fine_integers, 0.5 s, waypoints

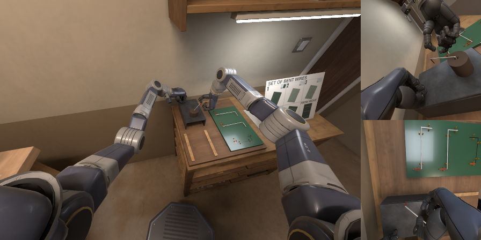R 671 -58 131, 25 75 -61, -26 -56 -79, 7, tips 17 31 106, 18 63 108, 6 44 74, -10 40 66, -22 39 60. L 715 53 99, 18 -24 -95, -55 78 -30, 0, tips 15 -49 121, 22 -54 127, 4 -49 124, -12 -51 122, -27 -53 109. Base. Camera 106 8 623, 65 7 -75, 10 -99 0
67084,-5762,13054,-21928,4339,-1378,720,1741,3124,10604,1782,6324,10809,583,4364,7394,-983,3995,6620,-2161,3874,5974,71472,5327,9891,-9048,28718,-4327,0,1474,-4857,12147,2221,-5387,12671,409,-4949,12363,-1229,-5072,12171,-2710,-5258,10873,0,0,0

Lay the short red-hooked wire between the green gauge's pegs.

67705,-4577,11569,-21683,5998,-2467,747,1745,3115,10605,1774,6215,10799,578,4375,7416,-992,4053,6567,-2139,3868,5967,71256,5375,7710,-9109,28951,-4047,0,1594,-4987,12044,2062,-4411,12337,373,-4779,12375,-1227,-5148,12170,-2703,-5265,10872,17,-4,-1
